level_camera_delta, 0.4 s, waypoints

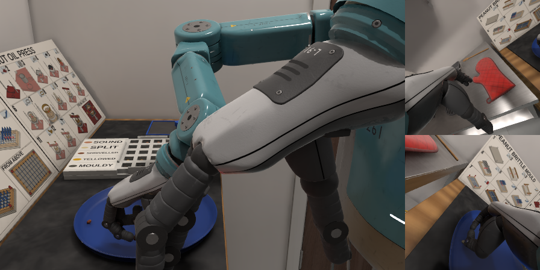R -107 360 480, -5 100 1, -99 -5 15, 0, tips 18 37 105, 19 53 107, 7 44 64. L 32 155 189, 0 100 0, 98 0 21, 96, tips 15 12 123, 21 -106 124, 4 -106 125. Base. Camera 391, 0 35 94, 100 0 0

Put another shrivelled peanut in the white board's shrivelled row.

R431489640500501499501t500502499i500498499m500500500 B500500500
